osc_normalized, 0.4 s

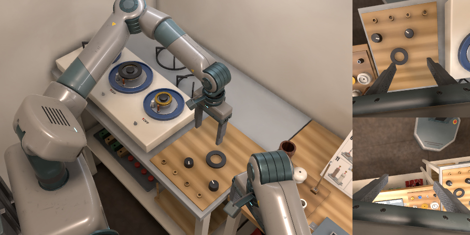R 432 -262 274, 0 0 -100, 0 100 0, 128. L 554 133 123, -1 1 -100, -28 96 1, 87. Base. Camera 108 -522 1135, 28 58 -77, 90 -44 0

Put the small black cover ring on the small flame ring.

[0.000, -0.006, -0.001, 0.000, 0.000, 0.000, -1.00, 0.048, -0.176, -0.314, 0.000, 0.000, 0.000, -0.37, 0.000, 0.000, 0.000]
